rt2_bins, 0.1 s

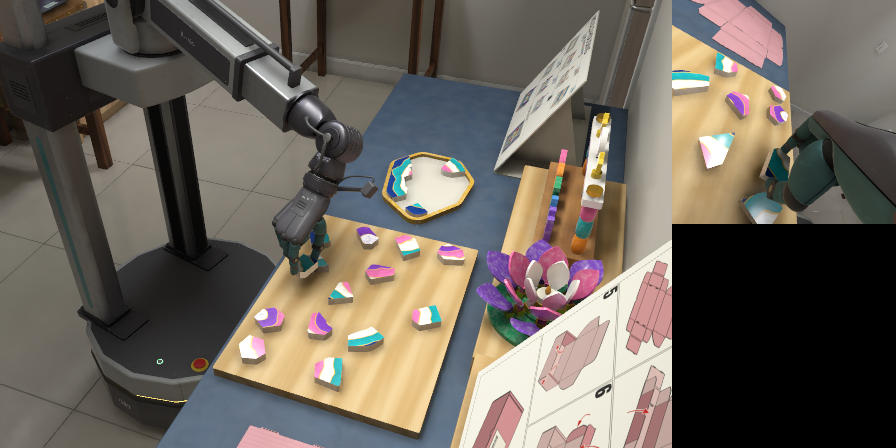R 599 -223 866, 0 0 -100, -16 -99 0, 17, tips 15 20 122, 15 72 123, 7 33 70, -8 28 65, -16 31 57. Base. Camera 1160 -957 1682, -44 65 -62, 83 56 0

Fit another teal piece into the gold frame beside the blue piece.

0 130 136 128 128 128 155 250 128 128 128 128 128 128 128 128 128 128 128 128 128 128 128 128 128 128
